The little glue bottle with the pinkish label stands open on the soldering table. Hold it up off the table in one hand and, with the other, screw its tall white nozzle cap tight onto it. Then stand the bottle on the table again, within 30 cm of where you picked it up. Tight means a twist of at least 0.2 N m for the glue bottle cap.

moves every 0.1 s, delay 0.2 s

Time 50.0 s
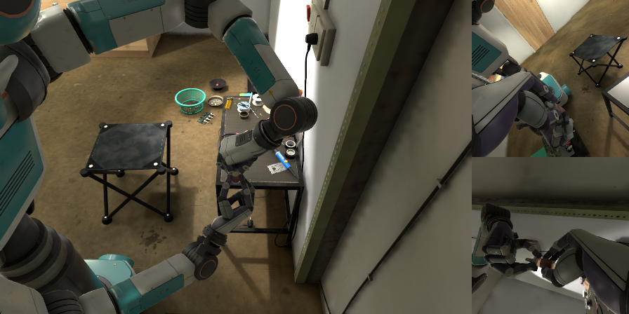C546 R497646372492435575599503512013t515533622i524561622m507562623r492528564l483531556e417649289 L498636373496600504599504489011t516466622i524440622m506440622r492471564l483469556e479554419

Lt499490497
L499499500t500495499i499502500m500502499r500500499
Lt500500499i501500500m500500499r500500499
Rm499493497 Lt500500499i500499500m500499500r499500500
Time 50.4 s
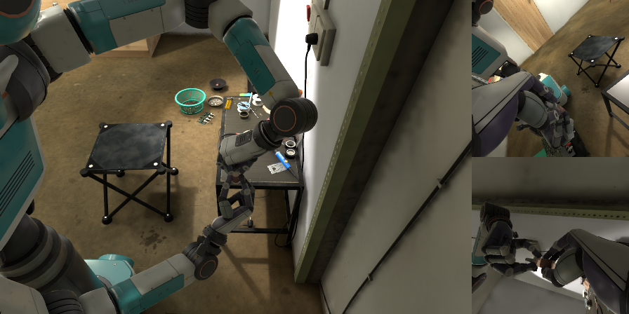C546 R497646372492435575599503512013t515533622i524561622m507562623r492528564l483531556e417649289 L497636373496600505599504489012t516466622i524440622m506439623r492471564l483469556e479554419

Lt499500500m500499500r499500500
Lt499500500i500499500m500499500r500500499
Lt500501500i500498500m500498500r501500500
Lt500505500i500494501m500495500r500500501l500500501
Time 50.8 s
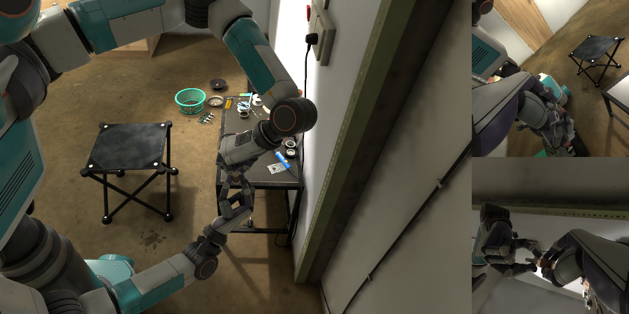C546 R497646372492435575599503512013t515533622i524561622m506562623r492528564l483531556e417649289 L497636373496600505599504489015t516469622i524439623m506438623r492471565l483469556e479554419

Lt499508499i500490500m500492500r500500505l500501505
Lt499506500i500492500r499498509l500500509
Lt499503500l500500508
Li500500499r500500505l500499507
